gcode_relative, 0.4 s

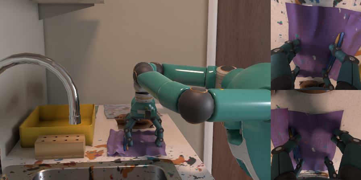R 477 -56 17, 0 0 -100, -100 -1 0, 86, tips 0 -50 145, 12 55 146, -12 50 146. L 491 55 17, 1 0 -100, 100 -1 1, 78, tips 0 46 145, 12 -51 147, -12 -49 147. Base. Camera 637 1159 412, -11 -98 -18, -99 11 -1

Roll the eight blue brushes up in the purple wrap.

T1 G91 G1 X5.3 Y0.1 Z-0.1 A0.0 B0.3 C0.0 S98.9
T1 M100 (thumb) 0.0 -5.3 0.1
T1 M100 (index) 0.0 2.3 -0.1
T1 M100 (middle) 0.0 7.5 0.4
T2 G91 G1 X4.9 Y0.3 Z-0.3 A0.0 B0.0 C0.0 S90.2
T2 M100 (thumb) 0.0 3.6 0.0
T2 M100 (index) 0.0 -2.7 0.0
T2 M100 (middle) 0.0 -3.6 -0.1
